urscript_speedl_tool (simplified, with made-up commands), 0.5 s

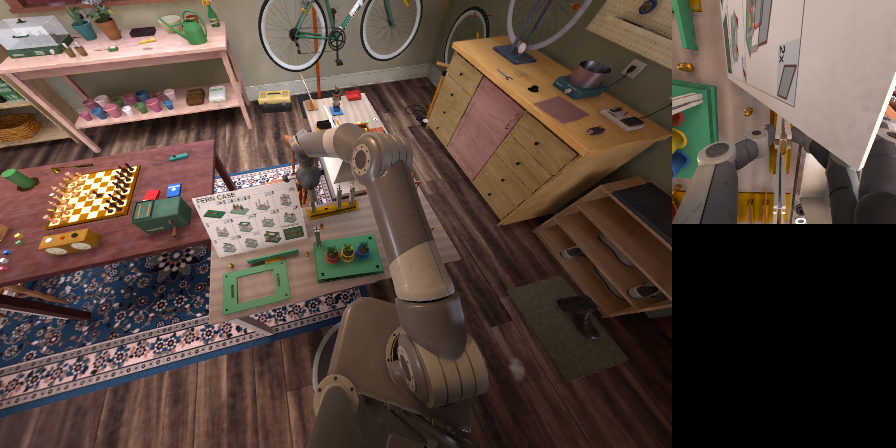R -111 793 638, 0 100 2, -26 -2 97, 12, tips 0 -20 175, 30 111 168, 0 15 177, -30 110 169. Base. Head 16 58. Camera 946, 0 85 52, 100 0 0

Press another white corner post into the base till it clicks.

speedl(in_tool([-0.036, -0.032, -0.111, 0.00, 0.00, 0.03]), a=5)
rq_move(255)
set_thumb([0.000, 0.000, 0.000])
set_index([0.000, -0.017, 0.009])
set_middle([0.000, 0.000, 0.000])
set_ring([0.000, -0.002, 0.002])
set_base([0.000, 0.000, 0.000])
set_head([0.00, 0.00])
